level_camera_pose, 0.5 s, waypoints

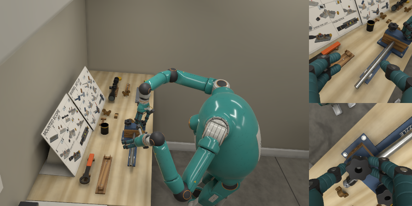R 3 1066 1588, -1 100 0, -63 -1 -78, 37, tips 0 -33 145, 12 21 147, -12 23 147. L -47 987 1290, -52 57 63, 78 0 63, 72, tips 0 45 145, 12 -44 147, -12 -44 146. Base. Camera 1186, 4 50 86, 100 -7 0
R501766647499600500437499422037t500500500i500500500m500500500 L488747573448557563578500563072t500500500i500500500m500500500 B500500500

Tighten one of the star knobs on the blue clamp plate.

R501766647500600501400500506023t500519495i500480493m500478492 Lt500501500
